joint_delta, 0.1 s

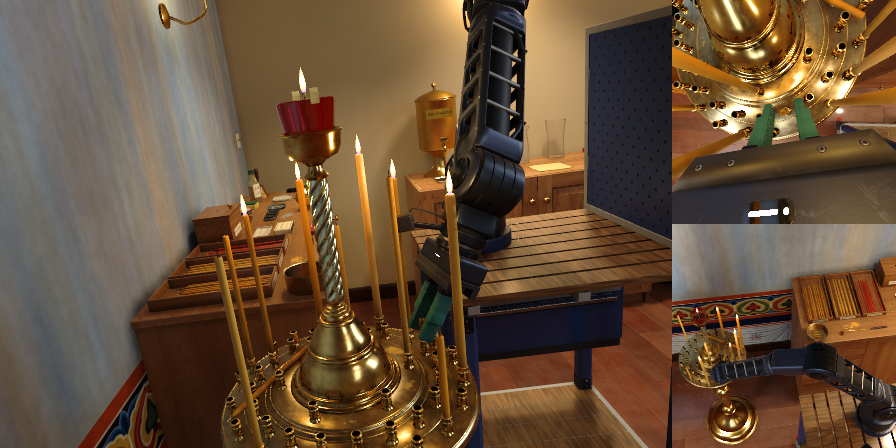R joints -88 33 -17 100 -29 38 85, 426 651 139, 49 11 -87, 21 -98 0, 28. Camera 508 1255 478, 3 -96 -27, -99 0 -14

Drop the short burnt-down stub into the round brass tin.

R499502499498499504500472
